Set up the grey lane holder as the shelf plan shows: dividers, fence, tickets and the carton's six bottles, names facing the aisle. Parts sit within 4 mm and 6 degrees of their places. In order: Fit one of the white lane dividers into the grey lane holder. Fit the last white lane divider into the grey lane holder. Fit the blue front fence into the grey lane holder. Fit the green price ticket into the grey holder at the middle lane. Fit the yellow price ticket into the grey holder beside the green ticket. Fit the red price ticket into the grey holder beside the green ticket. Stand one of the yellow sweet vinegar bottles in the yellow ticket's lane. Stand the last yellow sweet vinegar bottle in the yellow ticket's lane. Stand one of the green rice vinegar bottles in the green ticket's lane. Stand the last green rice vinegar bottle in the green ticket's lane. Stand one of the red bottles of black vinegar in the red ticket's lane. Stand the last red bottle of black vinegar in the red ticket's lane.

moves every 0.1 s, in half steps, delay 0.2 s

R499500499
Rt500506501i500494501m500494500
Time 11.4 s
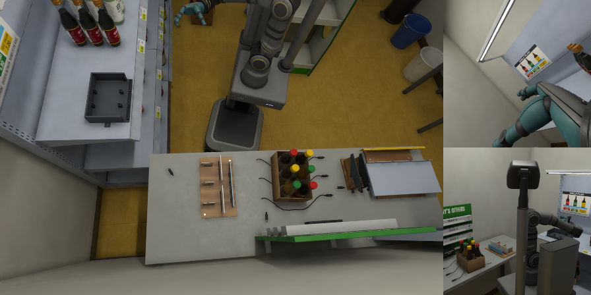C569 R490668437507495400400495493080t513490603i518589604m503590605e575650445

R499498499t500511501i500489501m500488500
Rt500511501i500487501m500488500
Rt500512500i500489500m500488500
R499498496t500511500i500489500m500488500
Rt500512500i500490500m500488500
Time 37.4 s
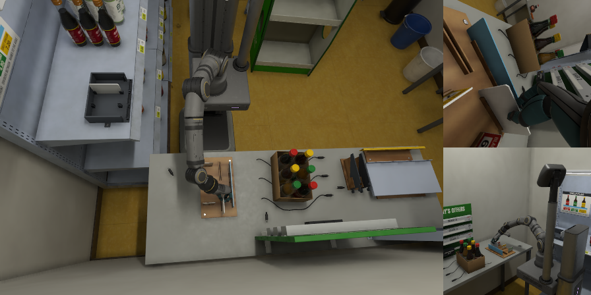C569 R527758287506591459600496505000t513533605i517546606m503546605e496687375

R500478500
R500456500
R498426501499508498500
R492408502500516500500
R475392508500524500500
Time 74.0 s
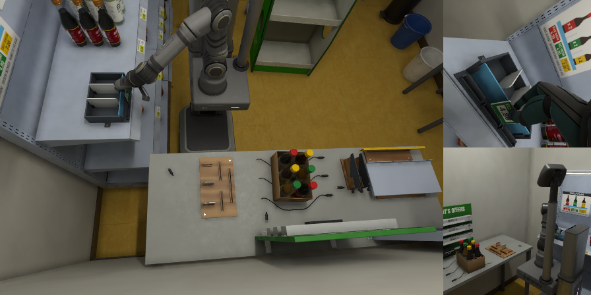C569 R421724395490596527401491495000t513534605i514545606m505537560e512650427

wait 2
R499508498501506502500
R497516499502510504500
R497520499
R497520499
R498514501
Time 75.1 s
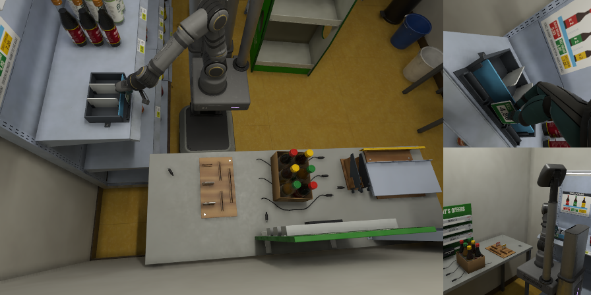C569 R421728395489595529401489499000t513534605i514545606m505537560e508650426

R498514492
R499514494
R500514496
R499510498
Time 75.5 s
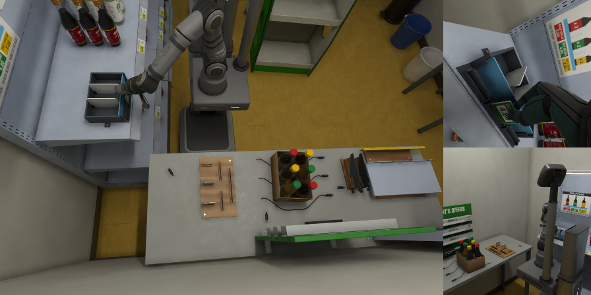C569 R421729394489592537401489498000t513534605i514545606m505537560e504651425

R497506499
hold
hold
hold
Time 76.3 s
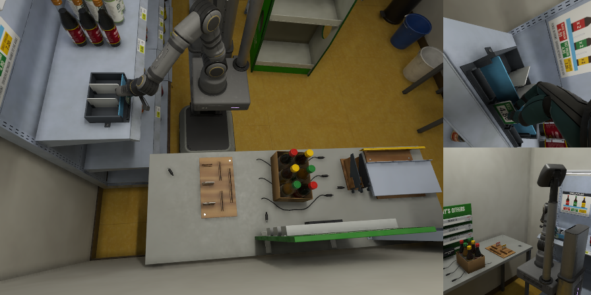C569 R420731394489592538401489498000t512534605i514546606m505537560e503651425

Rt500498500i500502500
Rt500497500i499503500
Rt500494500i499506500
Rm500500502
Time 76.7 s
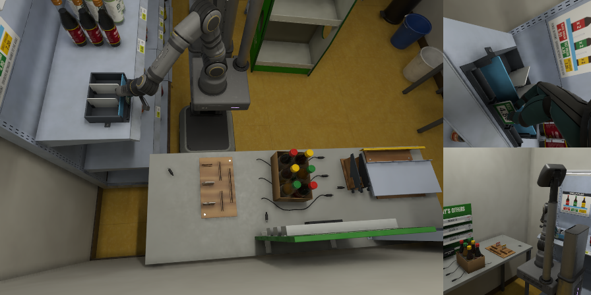C569 R420731394489592538401489498000t512532605i514547606m505537560e503651425

hold
Ri500502500
Rm500500501
Ri500502500
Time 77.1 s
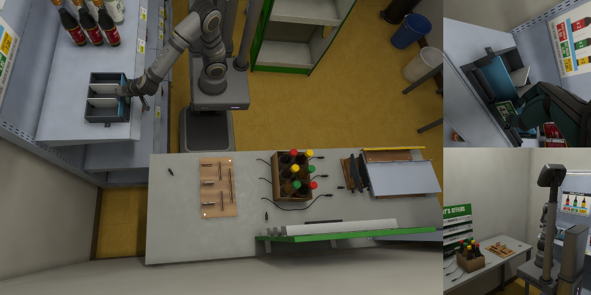C569 R420731394489592538401489498004t512527605i513551605m505537561e503651425

hold
Ri499503500
hold
R502500499i499504501
hold
Ri499504501
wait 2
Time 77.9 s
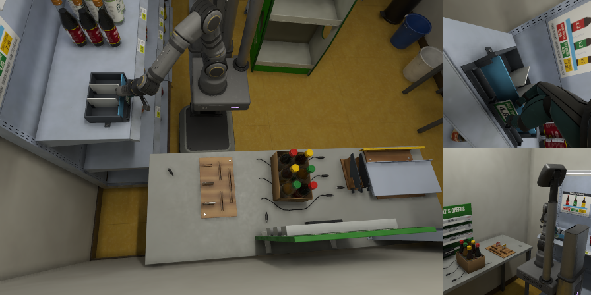C569 R421731394489592538401489498005t512527605i513553606m505537562e503651425

R499472498
R504448494500498500500
R517440467500486500500
R536454438500474500500i500499500
R551480408500462500500
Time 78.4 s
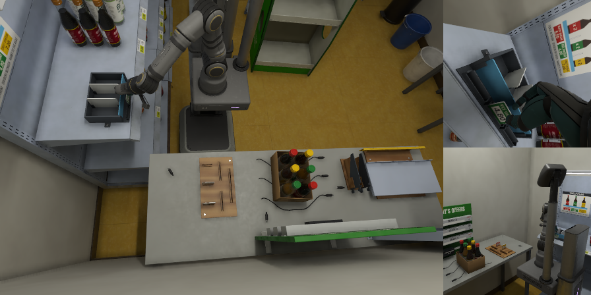C569 R422724392487592537401489494006t512527605i513554606m505537562e507650426

R564502393500456500500i500498500
R570516388500452500500
R576522387499452498500
R580522390499452498500
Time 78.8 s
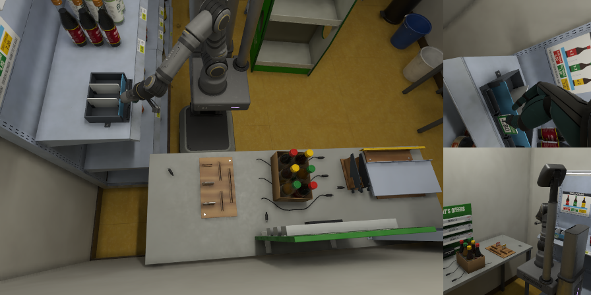C569 R432724375478592533405488470005t512527605i513552606m505537562e511650425

R582522391499452498500
R586522393500452500500
R589522396500452500500
R593522399501452497500
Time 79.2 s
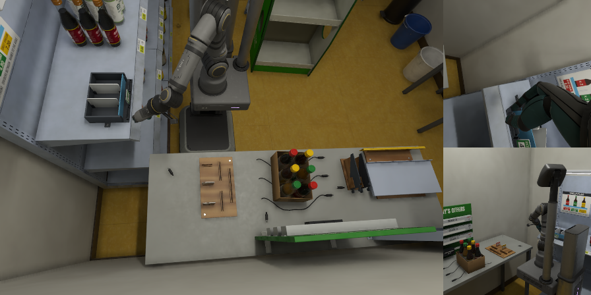C569 R445727357470592526417489446005t512527605i513552606m505537562e511650424

R596522400501452497500e472506483
R597522403499452498500
R599520407499454498500
R603520410499454498500
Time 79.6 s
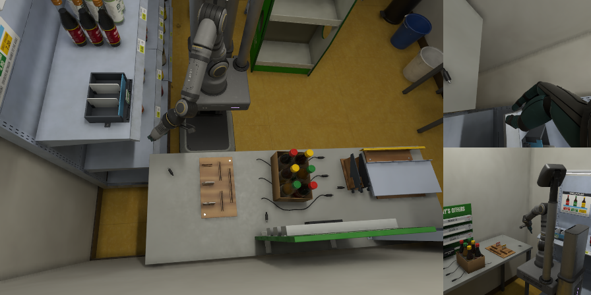C569 R459731342466592519432490427005t512527605i513552606m505537562e507651421

R606520412499454498500
R608522416500454500500
R610520420500454500500
R613522422500454500500e466526450
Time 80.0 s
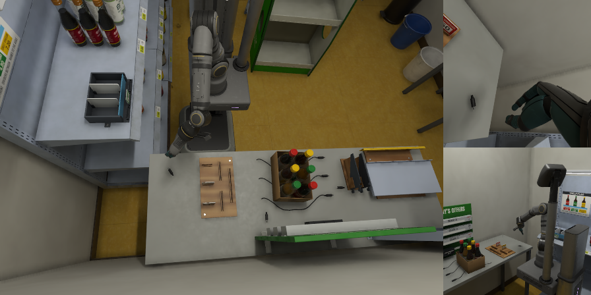C569 R476734327462592510453490412005t512526605i513552606m505537562e501653415

R615524426499454498500e468528444
R613534431499454498500e473534440
R611546439499456498500e479538435
R597564448499458498500
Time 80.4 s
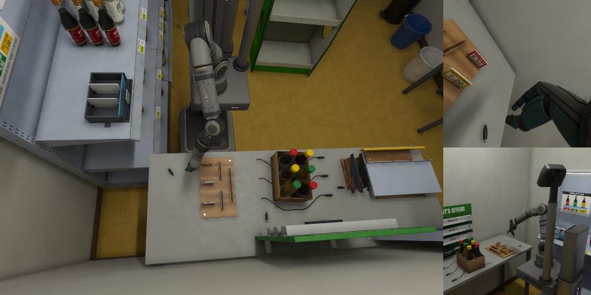C569 R497739313461592499481490402005t512526605i513552606m505537562e496658406

R581578460500462500500
R554580474500468500500
R531574487500476500500
R513550496
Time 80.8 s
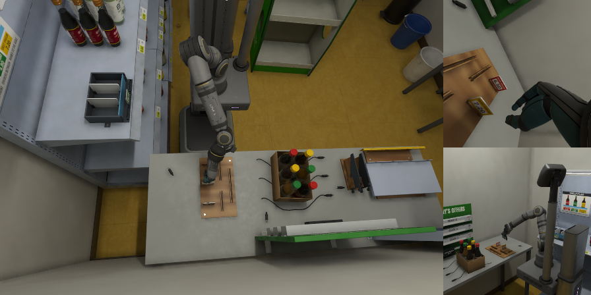C569 R510751306462592491501491400005t512526605i513552606m505537562e493665395

hold
hold
hold
hold
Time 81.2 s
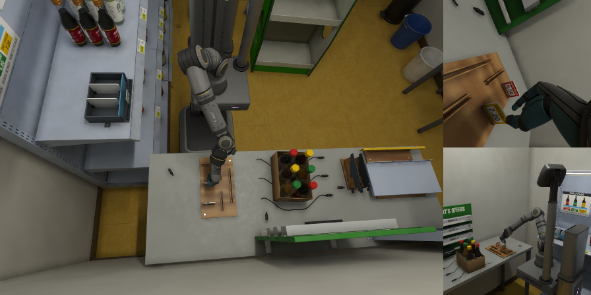C569 R511756306463592489506490401005t512526605i513552606m505537562e493668392

hold
hold
R497498499
hold
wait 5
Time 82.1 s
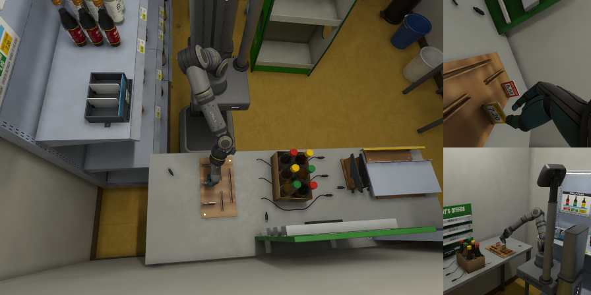C569 R511756306463592489505490401005t512526605i513552606m505537562e492668392

hold
R500510500
R500522500499500498500
R500530500
R500530500
R500524500
R499520498
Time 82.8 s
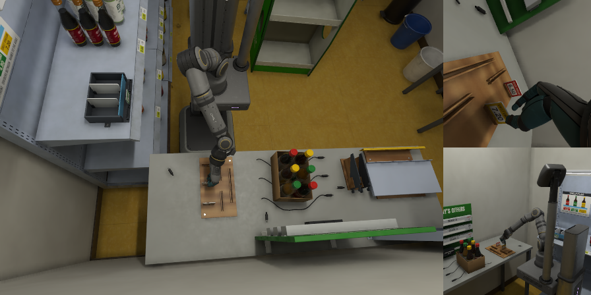C569 R511760306463592489505490401005t512526605i513552606m505537562e492670390

hold
hold
hold
hold
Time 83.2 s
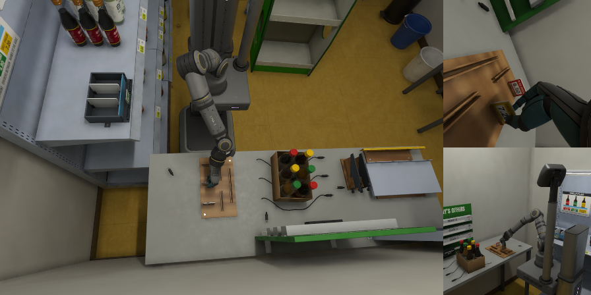C569 R511762306463592489505490401005t512526605i513552606m505537562e491671389

Rt500503500i500495500
Rt500506500i501493500
Ri501492500
Rt500506500i501493499
Rt500505500
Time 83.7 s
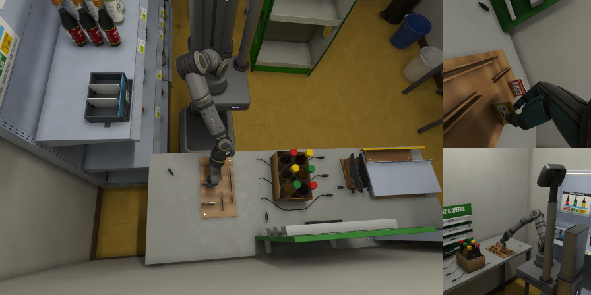C569 R511762306463592489505490401000t512531605i514546606m505537562e491671389

Rt500502499i500496499
Rt501503498i501495498m500500499
Rm500500498
Ri501496499
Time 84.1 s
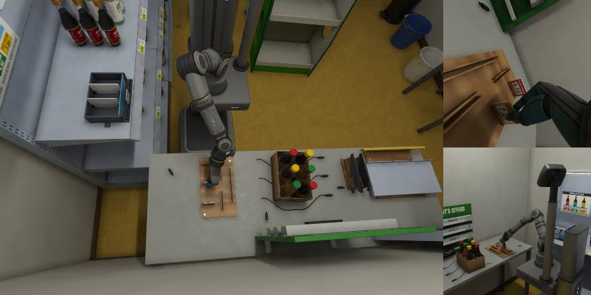C569 R511762306463592489505490401000t513532605i514543605m505537562e491671389

Rt500503499m500500498
hold
R500488500
R500470500
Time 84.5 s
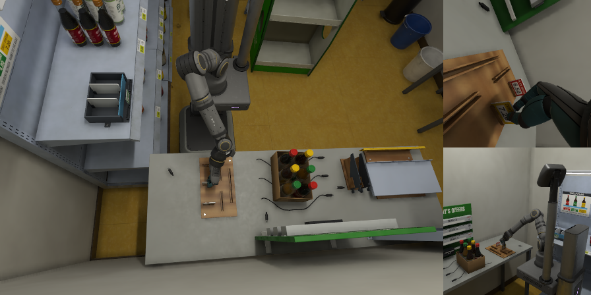C569 R511762306463592489505490401000t513532604i514543606m505537559e491671389

R496444502502504499500e506472526
R491422504502512499500e511464537
R473408513502522499500e513456549
R448406525499530498500
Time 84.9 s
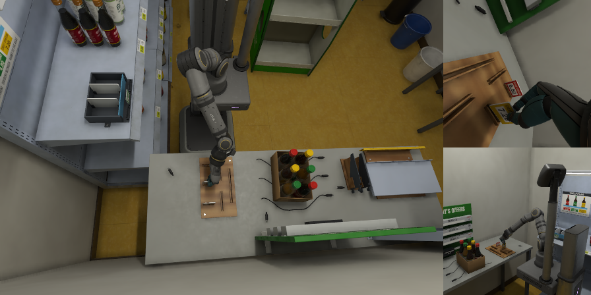C569 R510753306464593491502490400000t513532604i514543605m505537559e492667392

R423418542499536498500
R402436555499538498500
R391454564501540497500
R388466571501540497500
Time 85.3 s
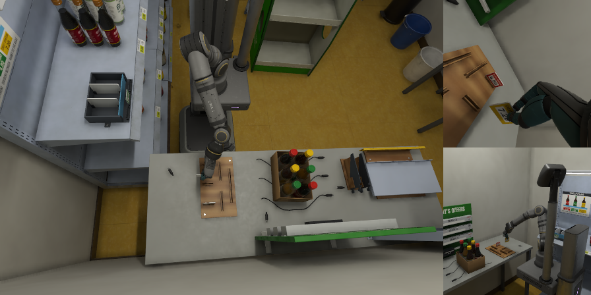C569 R498740313463593497482490402000t513532604i514543605m505537559e495659403

R387472578501540497500
R390474580499538498500
R392476584499538498500
R395476587499538498500
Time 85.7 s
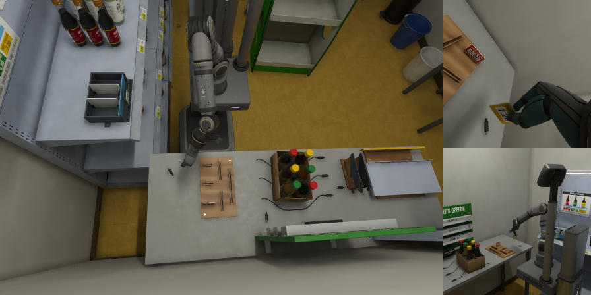C569 R480735326465594505461490409000t513532604i514543605m505537559e501653415

R397474590502538499500
R399474594502540499500
R403474598499540498500
R406474599499540498500
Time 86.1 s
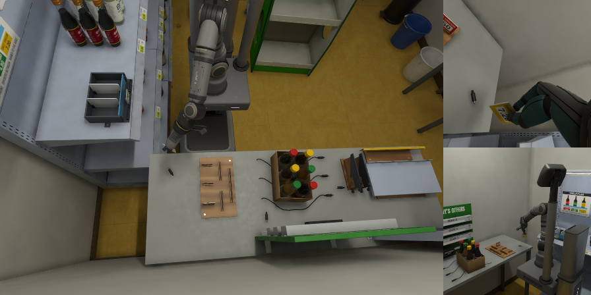C569 R463731342468594512442491419000t513532604i514543605m505537559e511650423

R410474602499540498500
R413474605499540498500
R417474608499540498500e538502510
R420472610498540501500
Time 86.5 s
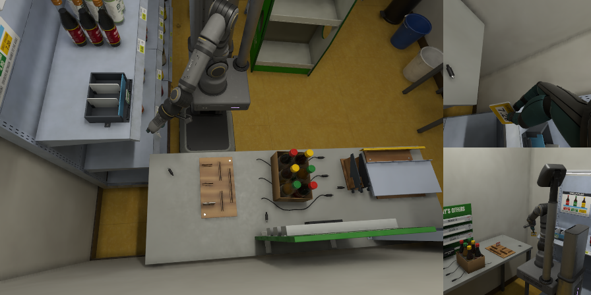C569 R450728357472595517427491433000t513532604i514543605m505537559e519650427

R424472613500540500500
R427474616500540500500
R430474617499542498500t501504499i500497499
R434472619497542499500
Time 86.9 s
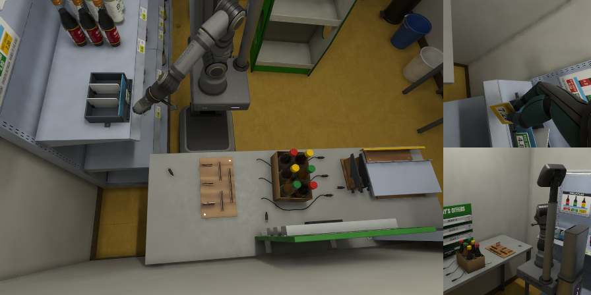C569 R437723376477595522413491451000t513532604i514543605m505537559e524650428

R438472619497542499500
R443474621498542501500
R450484616500540500500
R456498606500538500500
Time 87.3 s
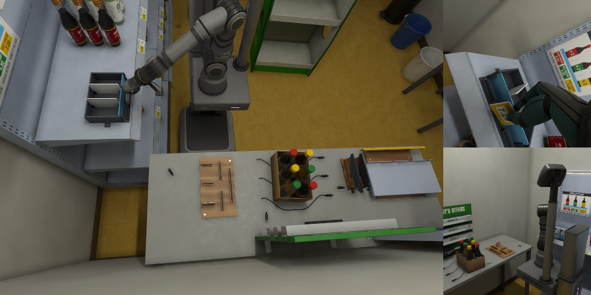C569 R426719398484596525403491476000t513532604i514543605m505537559e524650428

R467516583500532500500
R480534554500524500500
R491536527500514500500
R495526509500508500500
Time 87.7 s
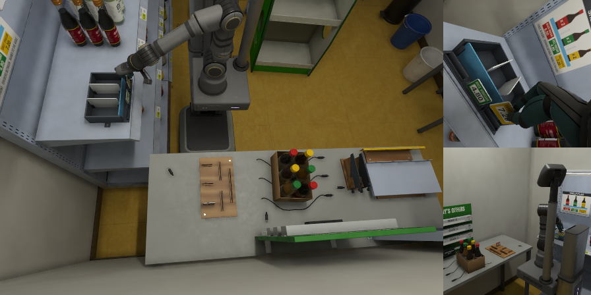C569 R421720411489596527401491492000t513532604i514543605m505537559e521650428

hold
hold
hold
hold
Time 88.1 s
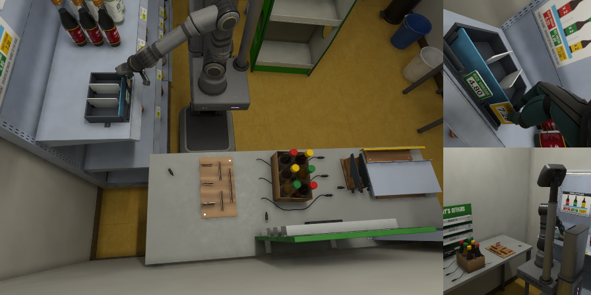C569 R420724412490596527401491496000t513532604i514543605m505537559e519650428

hold
hold
R501500497
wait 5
R496508500499506503500
R494516501499512503500
R493520499499512503500
